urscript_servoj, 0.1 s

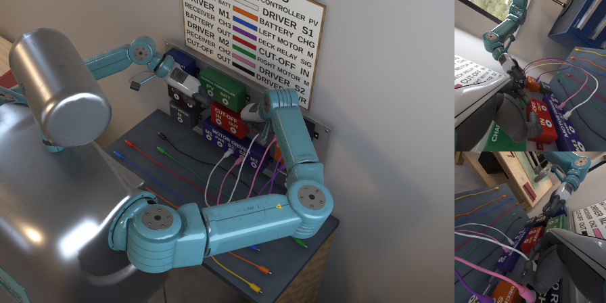R joints 79 35 -75 89 85 -61 -41, 537 -107 266, 29 -11 -95, 9 99 -8, 0, tips 18 36 106, 19 53 108, 7 44 65. L joints 52 35 -45 96 83 -59 -52, 517 90 264, 34 -23 -91, -5 96 -26, 10, tips 18 -29 107, 17 -65 108, 6 -43 74. Torso joints 452. Base. Camera -295 -671 1308, 52 42 -74, 64 -77 0
servoj([1.3725, 0.6078, -1.3093, 1.5455, 1.4783, -1.0688, -0.7192]) # right
rq_move(255) # right
set_thumb([0.018, 0.036, 0.106]) # right
set_index([0.019, 0.053, 0.108]) # right
set_middle([0.007, 0.044, 0.065]) # right
servoj([0.9159, 0.6169, -0.7922, 1.6682, 1.4567, -1.0367, -0.9068]) # left
rq_move(228) # left
set_thumb([0.018, -0.029, 0.107]) # left
set_index([0.017, -0.065, 0.108]) # left
set_middle([0.006, -0.043, 0.074]) # left
set_torso([0.452])
set_base([0.000, 0.000, 0.0000])

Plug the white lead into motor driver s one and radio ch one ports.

servoj([1.3718, 0.5960, -1.3054, 1.5073, 1.4742, -1.0564, -0.7477]) # right
set_thumb([0.018, 0.040, 0.105]) # right
set_index([0.020, 0.050, 0.106]) # right
servoj([0.9180, 0.6130, -0.7929, 1.6593, 1.4585, -1.0376, -0.9118]) # left
set_thumb([0.017, -0.028, 0.107]) # left
set_index([0.017, -0.065, 0.107]) # left
set_middle([0.006, -0.043, 0.075]) # left
